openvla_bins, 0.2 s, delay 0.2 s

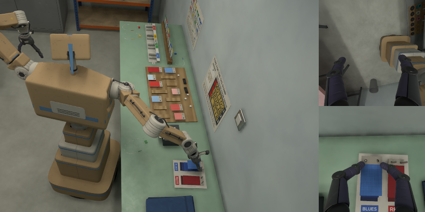R 249 355 1630, 36 55 75, 2 80 -60, 37, tips 0 -25 146, 0 28 147. L -846 -344 1743, -15 60 79, 98 22 2, 126, tips 0 75 146, 0 -74 147. Base. Camera 1528, 15 -60 -79

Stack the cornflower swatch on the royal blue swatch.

128 128 128 128 128 128 45 128 128 128 128 128 128 128 128 128 128 128 128 255 128 128 128 128 128 128 128 128 128
